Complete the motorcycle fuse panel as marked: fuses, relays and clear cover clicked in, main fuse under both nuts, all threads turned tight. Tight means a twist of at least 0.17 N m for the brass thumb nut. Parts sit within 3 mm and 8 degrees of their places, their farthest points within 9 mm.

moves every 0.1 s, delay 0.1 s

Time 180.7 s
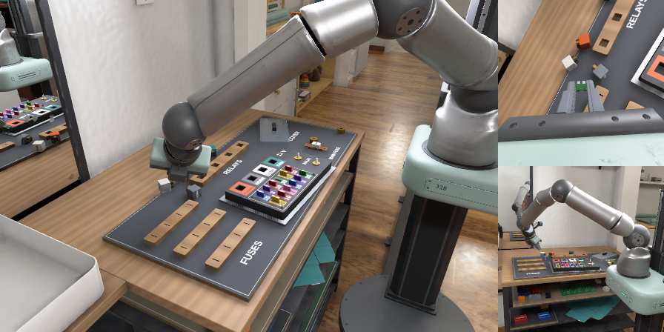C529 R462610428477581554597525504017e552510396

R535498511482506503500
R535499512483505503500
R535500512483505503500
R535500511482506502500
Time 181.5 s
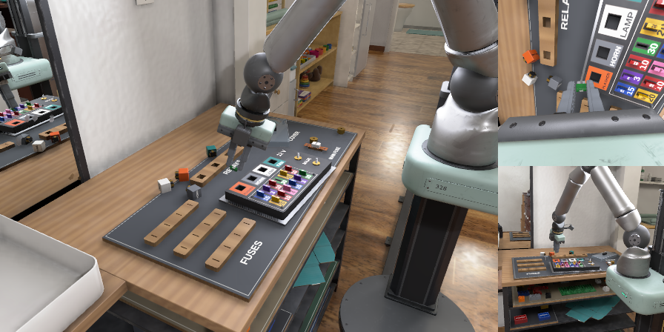C529 R493610437474596510592528472017e567483430

R533500510483506500500e517487549
R532501510483505500500e517491546
R530504509483505499500e514496547
R526506510482506499500e510501548
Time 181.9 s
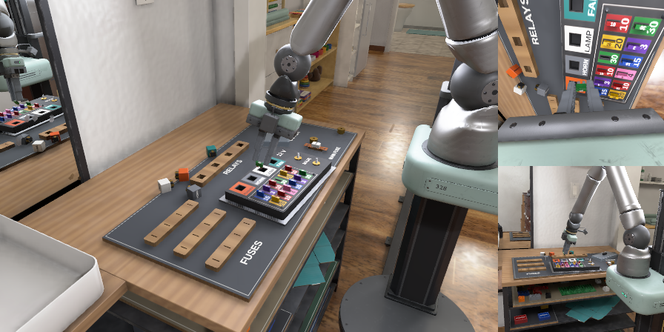C529 R508610442473595487589520458017e575479450

R520512507482506499500e502509551
R513518505482505498500e496518558
R506518503485504498500
R502513502489503499500
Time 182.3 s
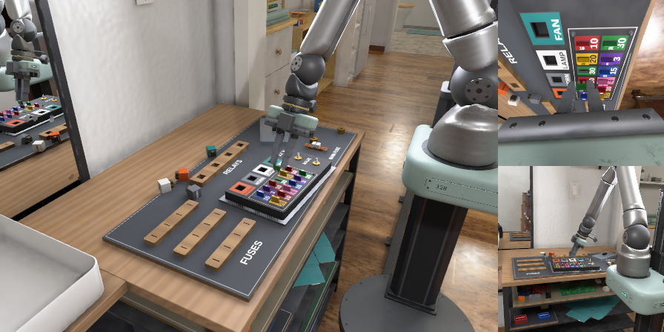C529 R516616444473590465585505447017e574485473

R500507500494502500500
hold
hold
hold
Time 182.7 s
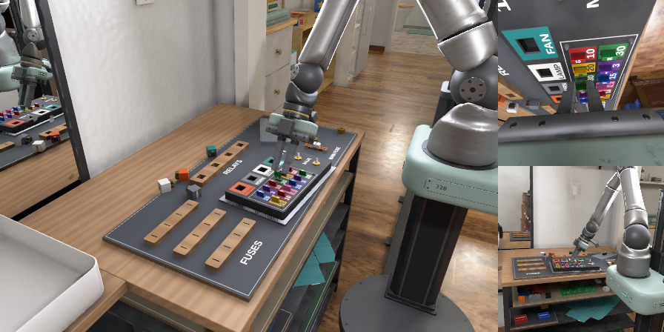C529 R516618444472587459584500445017e574488479

R501502501
R501504500
R500505500
R500505500
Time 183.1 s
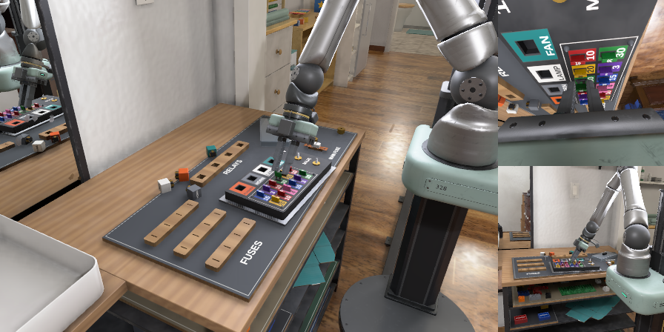C529 R516620444472587459584500445017e573489480

R500507500
R500509500
R500511500
R500511500
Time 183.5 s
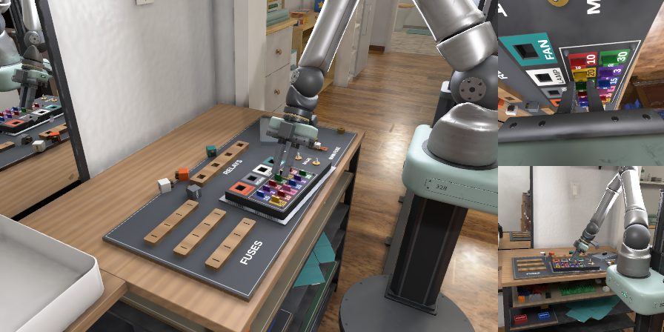C529 R516621444472586458584501445017e573491483

hold
hold
R500505500
R500500500
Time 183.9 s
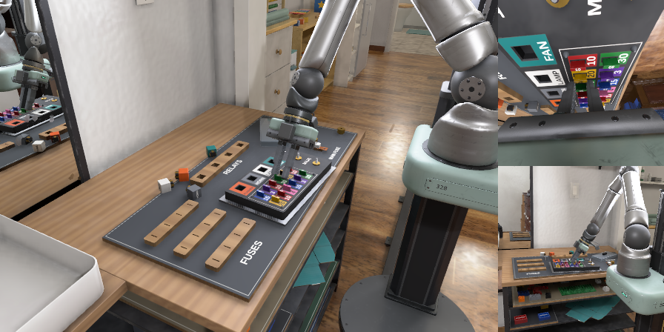C529 R516621444472586458584501445017e573491484

R500499500
hold
hold
R500499501500500500510
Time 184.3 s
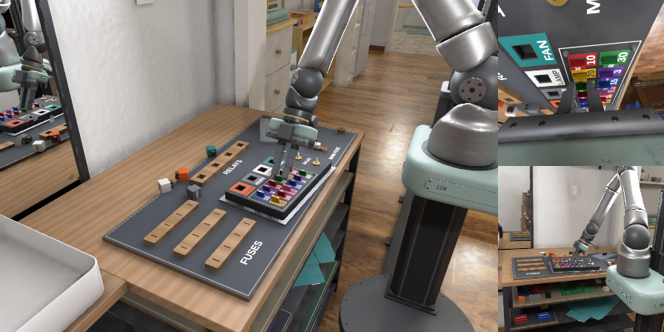C529 R516621444472587459584500445017e573490481

R501499501500500500509
hold
hold
hold
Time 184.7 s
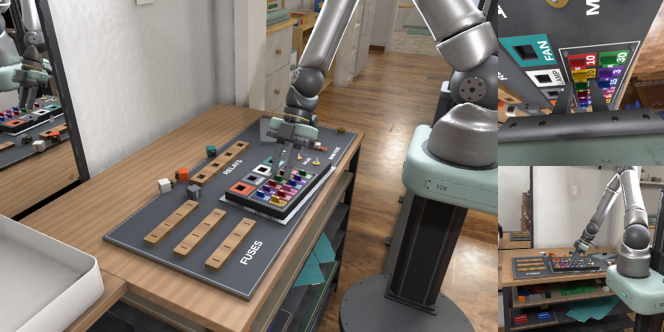C529 R516621444472587459584501445026e573490481

hold
R500493500502501497500
R498486500504503495500
R492480499505504493500
R486478500506505491506
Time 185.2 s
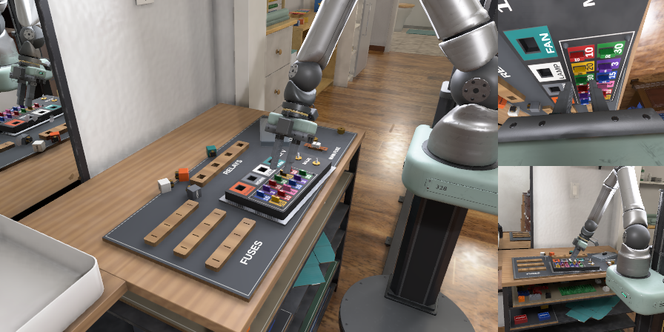C529 R515616445477590464581497442026e573484467

R476483499507506490500
R467490499507506491500
R457496500508506491500
R452499499508506491500
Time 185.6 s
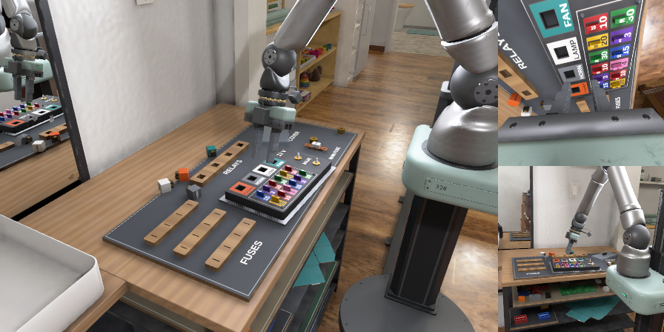C529 R501610445488596476575493435032e565484450

R449501499508506491500
R450501500508506492500
R449500499508506493500
R449501499508506493500
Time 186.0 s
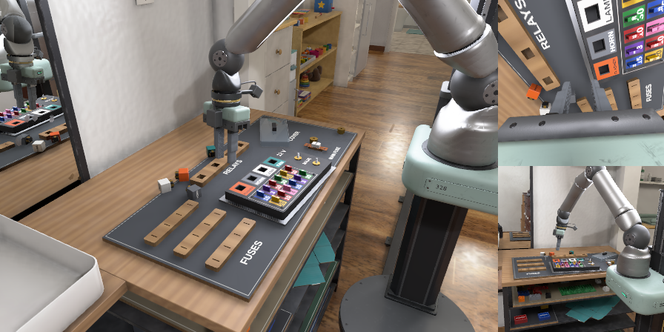C529 R478610445500599488568492427032e549497440

R449501500508506493500
R449501500508506493500
R454503500509506493500
R462506499509506494500
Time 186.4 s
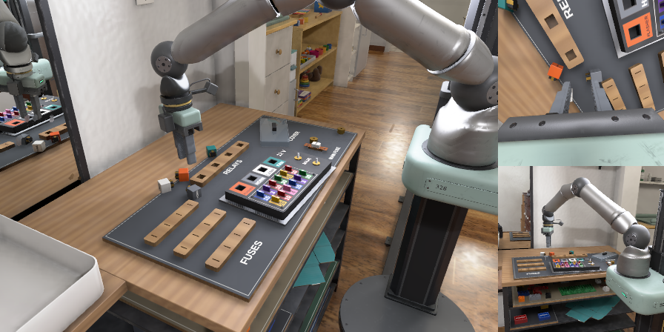C529 R455612445513599502559494419032e534520434

R472512499509506494500
R481517500508505494500
R490517500506504496500
R497512501505503498500
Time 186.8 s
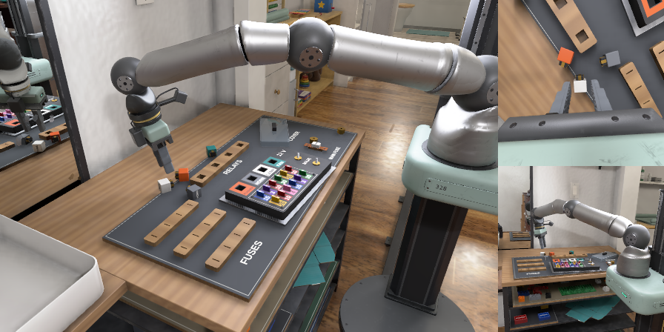C529 R448618444521597512553499415032e525546434

R499506500
hold
R500500500500500500500
hold
R500501500
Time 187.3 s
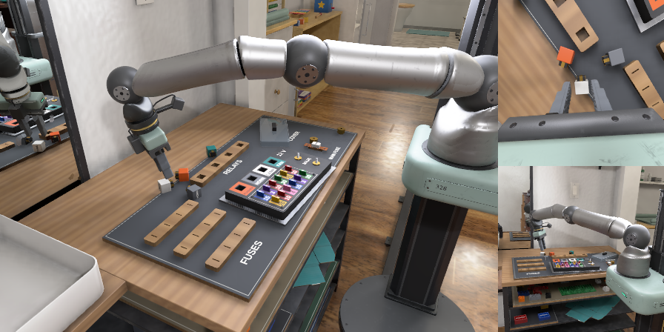C529 R448619444522597514552500414032e524550434

R500506500
R500511500
R500513500
R500512500
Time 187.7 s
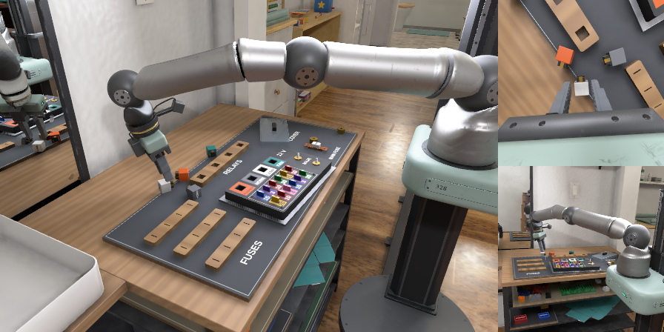C529 R448623444522597514552500415032e524552434

R500509500
R500506500
hold
hold
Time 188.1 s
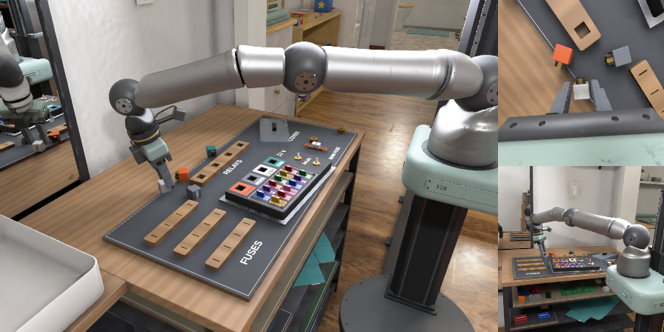C529 R448626444522597514552500415032e524553434

hold
R500500500500500500468
hold
hold
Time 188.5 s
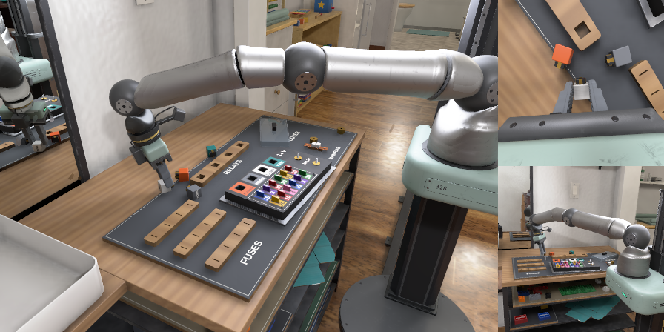C529 R448626444522597514552500415024e524553434

hold
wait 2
R500493500500497500500
R501486500500495500500
R508480500500493500500
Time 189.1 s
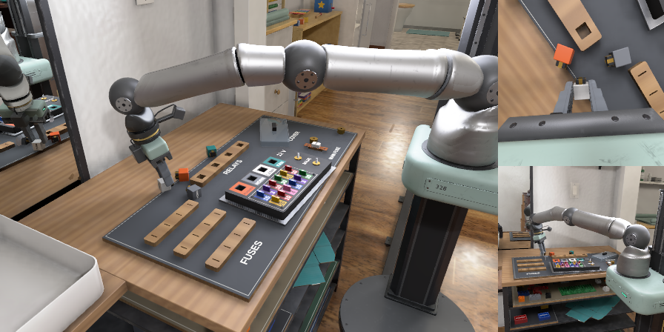C529 R448623444521597514555500417024e524550433

R518479501500492500500
R530483502500491500500
R539491503500492500500
R546499502500492500500
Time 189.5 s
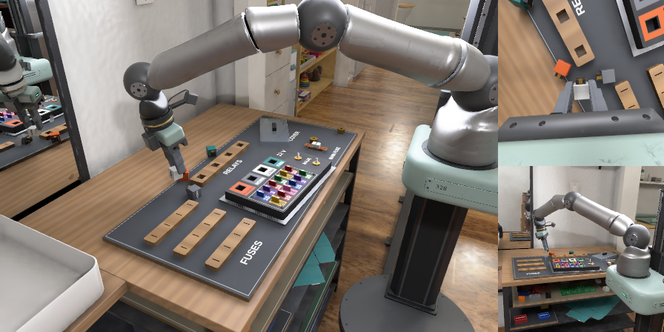C529 R460616445519597517565500424024e532524428

R550505503500491499500
R544512503500491499500
R531518502500491499500
R517519501501493499500
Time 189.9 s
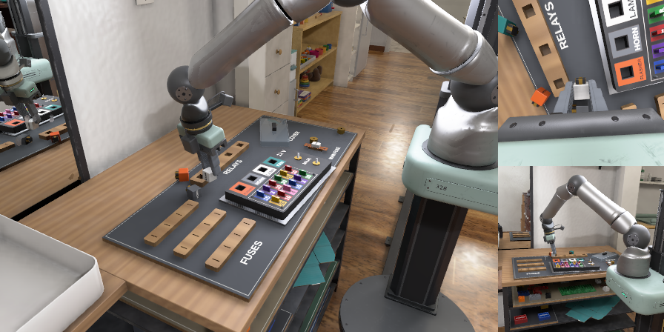C529 R478621446516597519575500434024e540510425

R507515500501495499500
R502510500500497500500
R500506500
R499503500
